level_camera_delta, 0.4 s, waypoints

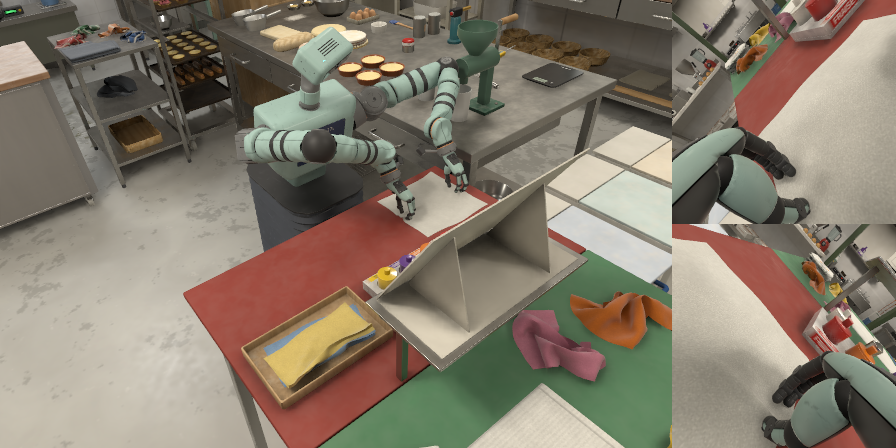R 149 977 1263, 0 100 0, 59 0 -81, 18, tips 13 27 103, 17 53 104, 3 60 104. L 326 976 1390, 1 100 0, -58 1 81, 27, tips 13 -21 104, 18 -56 106, 4 -66 105. Base. Camera 1828, -4 62 78, 100 7 0

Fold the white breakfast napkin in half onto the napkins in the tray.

R501502499500500500482t503522493i500485496m500487498 L500503500500500500473t503468487i499522491m500517496 B500500500
